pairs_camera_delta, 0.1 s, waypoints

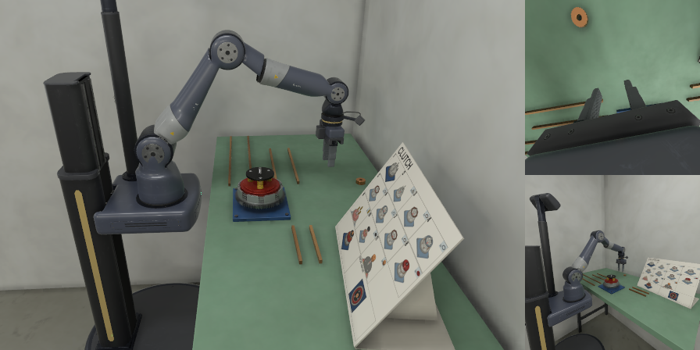R 212 -49 1329, -1 90 43, 16 43 -89, 44. Base. Camera 653, 0 -90 -44

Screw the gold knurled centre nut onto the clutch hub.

position x=+58 y=+7 z=+34 rotation rx=+0.4 ry=-11.7 rz=-6.2 | base forward=+0 left=+1 turn_left=+0.0
